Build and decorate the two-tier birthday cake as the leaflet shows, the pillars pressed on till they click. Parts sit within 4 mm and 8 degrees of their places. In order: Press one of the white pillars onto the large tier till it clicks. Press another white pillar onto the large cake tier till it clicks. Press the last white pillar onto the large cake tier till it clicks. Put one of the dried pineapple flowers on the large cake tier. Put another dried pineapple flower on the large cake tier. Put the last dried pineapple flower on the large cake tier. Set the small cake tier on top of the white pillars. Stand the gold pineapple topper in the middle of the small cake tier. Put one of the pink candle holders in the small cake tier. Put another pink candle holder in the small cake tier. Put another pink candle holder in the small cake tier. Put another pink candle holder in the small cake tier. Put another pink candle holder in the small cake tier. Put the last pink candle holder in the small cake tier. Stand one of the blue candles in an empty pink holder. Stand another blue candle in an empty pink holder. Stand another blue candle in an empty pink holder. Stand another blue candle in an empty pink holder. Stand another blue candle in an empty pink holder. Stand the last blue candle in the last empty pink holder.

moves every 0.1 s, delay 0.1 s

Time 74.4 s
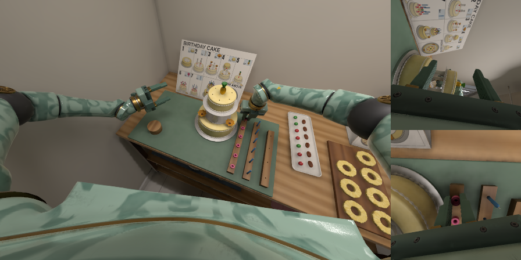C557 R566631359500599515599501488017e596547293 L465599374585500553500400500072e389549301

R496447513506499511500
R494445518506499513500
R491445521506499514500
R487446521507499514500
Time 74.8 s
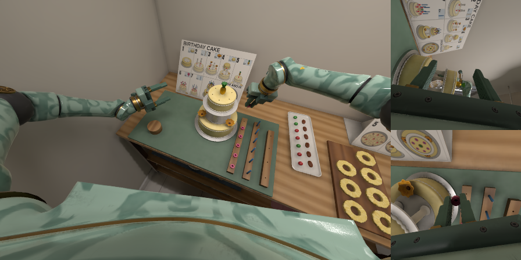C557 R564612365486596522598517489017e602541291 L465599374585500553500400500072e389549301

R481447519507498513500
R475448517507498513500
R468453512504497507500
R461461504499494496500
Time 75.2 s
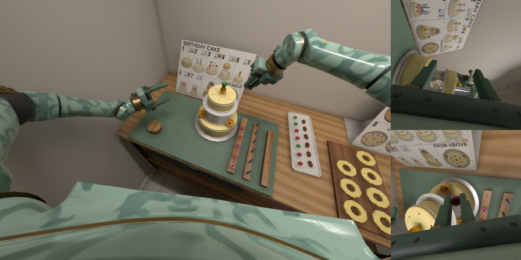C557 R555590373468590531593536494017e603535291 L465600374585500553500400500072e389549301

R455468497495492487500
R452476492494492484500
R450483488495491484500
R449492486495491485500 L500499499
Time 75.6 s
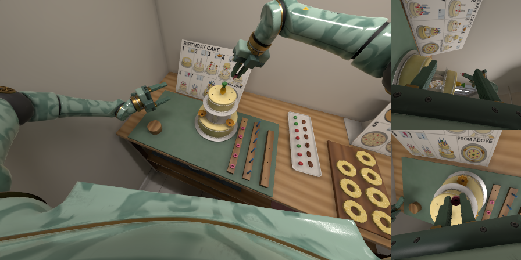C557 R537578372481596522598519503017e590524299 L465600374585500553500400500072e389549301

R457502488495492486500
R471514492496494489500
R484516496497496492500
R495510498
